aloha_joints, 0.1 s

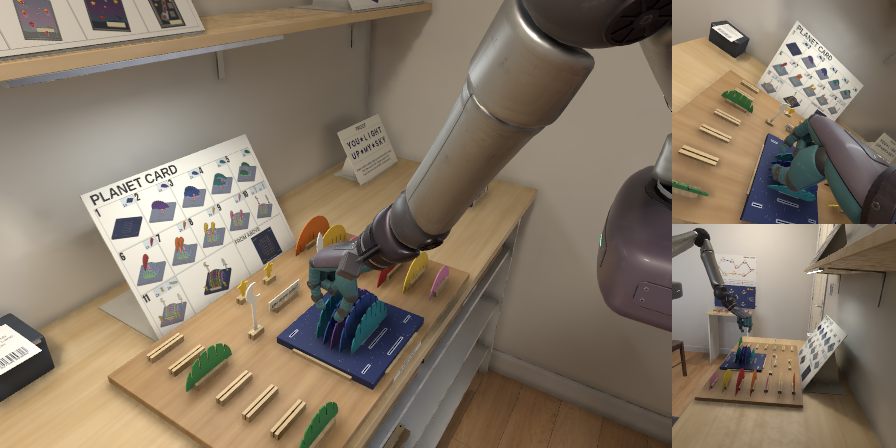R joints -66 68 -41 119 -2 -24 65, 482 156 159, 9 0 -100, 99 -12 9, 11, tips 15 29 124, 15 65 126, 6 43 73, -10 41 66, -21 40 58. Torso joints 887. Base. Camera 151 656 632, 48 -74 -48, -84 -55 1
[-1.145, 1.180, -0.708, 2.069, -0.042, -0.412, 1.133, 0.11, 0.015, 0.029, 0.124, 0.015, 0.065, 0.126, 0.006, 0.043, 0.073, -0.010, 0.041, 0.066, -0.021, 0.040, 0.058, 0.887, 0.000, 0.000, 0.000]

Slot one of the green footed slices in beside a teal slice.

[-1.374, 1.267, -0.703, 2.016, 0.156, -0.287, 1.162, 0.11, 0.015, 0.029, 0.124, 0.014, 0.065, 0.126, 0.006, 0.043, 0.074, -0.010, 0.040, 0.065, -0.021, 0.039, 0.059, 0.887, 0.000, 0.000, 0.000]
